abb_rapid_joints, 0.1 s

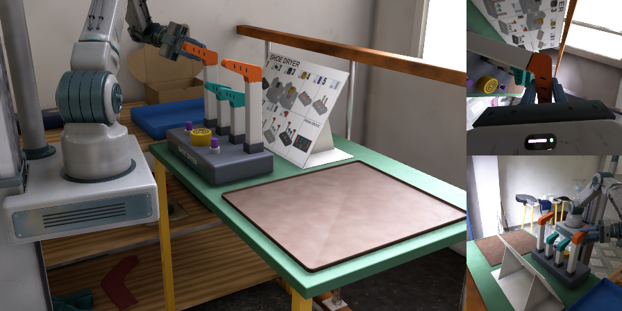R joints -68 46 5 79 116 -104 23, 407 421 308, 67 -69 -27, 42 5 90, 30. Torso joints 548. Base. Camera 37 -1063 560, 28 89 -36, 95 -31 -2
MoveAbsJ [-68.0,45.8,4.9,78.8,116.5,-103.9,22.7], vmax, fine, tool0;
g_MoveTo 30.4;
Set_torso [548.1];
Set_base [0.0,0.0,0.0];

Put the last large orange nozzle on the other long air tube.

MoveAbsJ [-67.9,46.2,5.0,78.8,116.5,-103.7,23.1], vmax, fine, tool0;
g_MoveTo 18.3;
